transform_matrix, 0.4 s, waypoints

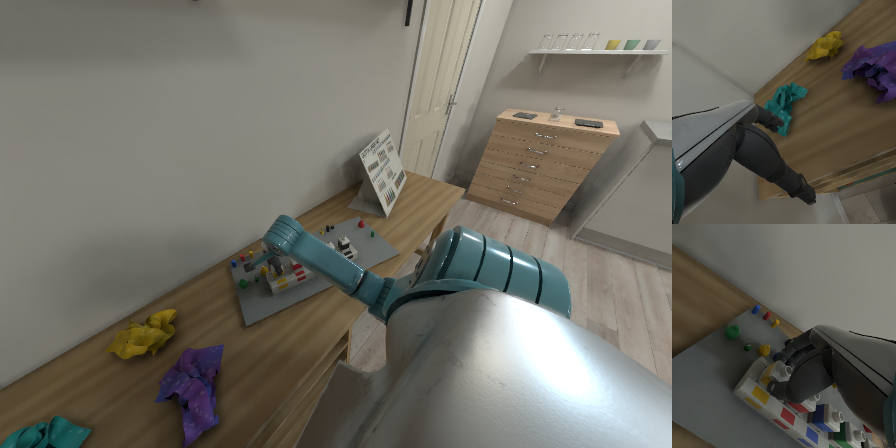R 488 -373 862, -1 0 -100, 87 -49 0, 25, tips 15 26 124, 23 67 125, 6 67 125. L 374 179 914, -6 0 -100, -100 0 6, 96, tips 15 12 123, 21 -106 124, 4 -106 125. Base. Head -60 38. Camera 113 -75 1370, 39 -68 -61, -87 -50 0
right matrix: 0.492 0.871 -0.006 0.488 0.871 -0.492 -0.004 -0.373 -0.006 -0.003 -1.000 0.862; gripper: 0.025; thumb: 0.015 0.026 0.124; index: 0.023 0.067 0.125; middle: 0.006 0.067 0.125
left matrix: -0.001 -0.998 -0.062 0.374 -1.000 0.001 0.001 0.179 -0.001 0.062 -0.998 0.914; gripper: 0.096; thumb: 0.015 0.012 0.123; index: 0.021 -0.106 0.124; middle: 0.004 -0.106 0.125
base: 0.000 0.000 0.000
head: -1.048 0.662

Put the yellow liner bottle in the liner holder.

right matrix: 0.496 0.868 -0.005 0.488 0.868 -0.496 -0.004 -0.373 -0.006 -0.003 -1.000 0.861; gripper: 0.028; thumb: 0.015 0.025 0.124; index: 0.023 0.069 0.125; middle: 0.006 0.069 0.125
left matrix: 0.000 -0.998 -0.055 0.374 -1.000 0.000 0.003 0.179 -0.003 0.055 -0.998 0.915
base: 0.000 -0.001 0.000
